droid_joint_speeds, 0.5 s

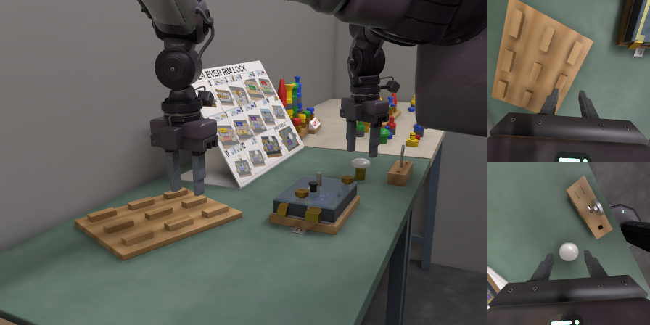R joints 110 44 -122 115 -67 5 76, 427 -188 925, 0 0 -100, -99 13 0, 60. L joints 113 59 -123 109 -74 7 69, 446 296 943, 0 -1 -100, -93 -37 1, 39. Torso joints 747. Base. Camera -214 708 1208, 74 -61 -28, -64 -77 -2

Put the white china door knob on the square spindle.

[-0.06, -0.05, -0.06, -0.04, 0.09, -0.05, -0.02, 0.46, 0.00, 0.00, 0.00, 0.00, 0.00, 0.00, 0.00, 0.65, 0.001, 0.000, 0.000, 0.000]
